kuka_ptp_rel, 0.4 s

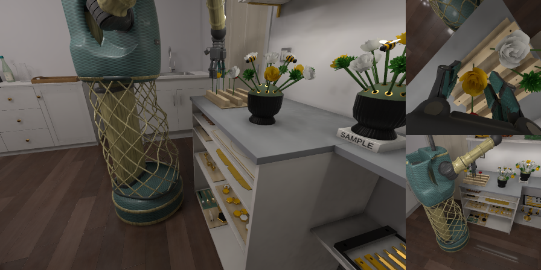R joints 118 18 52 122 102 53 -59, 550 33 1037, -1 0 -100, 50 87 -1, 62. Torso joints 786. Base. Camera 734 -1091 1146, -22 89 -40, 97 23 -1

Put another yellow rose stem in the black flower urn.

PTP_REL {A1 -0.60, A2 -0.35, A3 -0.39, A4 -0.24, A5 -0.63, A6 -0.38, A7 0.32}
GRIP(32.5)
